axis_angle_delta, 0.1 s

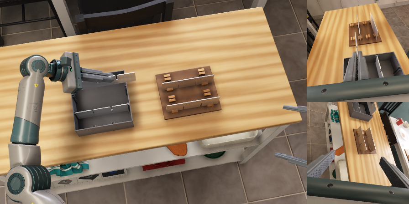R 466 -251 1131, 49 56 -67, 87 -26 42, 128. L 759 247 1007, 5 -81 -59, -100 -6 0, 2. Base. Camera 222 156 2109, 36 -4 -93, -12 -99 0

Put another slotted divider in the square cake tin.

right position: 0.0 0.0 0.0; rotation: -0.79 -0.59 -0.14 0.1
left position: -0.5 3.5 -1.1; rotation: 0.68 0.39 -0.62 0.2; gripper: 0.0
base: 0.0 0.0 0.0
